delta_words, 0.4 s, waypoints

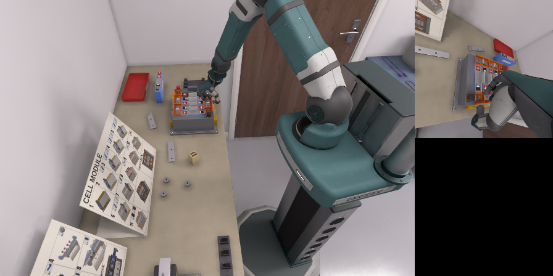R 10 755 908, 28 96 -7, -76 27 59, 17, tips 17 24 107, 17 69 107, 6 44 75. Base. Camera 936, -1 74 67, 100 1 0

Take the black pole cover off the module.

R left 9 down 36 away 14 tipaway 21 ccw 19 tipleft 2 open 1t500500500i500500500m500500500 B500500500
